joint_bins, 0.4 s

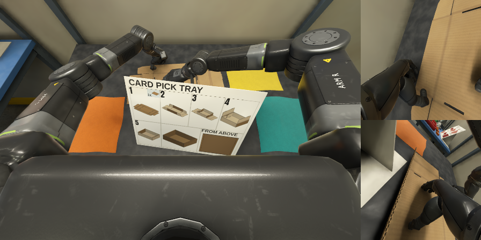R joints 84 21 -113 86 98 -26 -26, 464 31 15, 8 2 -100, 14 99 3, 96, tips 15 -13 122, 21 106 124, 6 105 125, -12 107 122, -28 104 102. L joints 67 17 -74 51 62 -57 -6, 629 126 4, -9 22 -97, -78 59 21, 30, tips 16 -17 107, 16 -79 108, 6 -44 74, -10 -40 66, -22 -39 59. Torso joints 327. Base. Head 0 66. Camera 60 1 574, 39 0 -92, 0 -100 0

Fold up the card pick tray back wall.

128 128 128 128 128 128 128 232 128 128 128 128 128 128 126 129 128 128 128 128 128 128 128 130 131 129 136 127 124 132 40 128 128 128 128 129 128 128 128 128 128 128 128 128 128 128 128 128 128 128 128 128
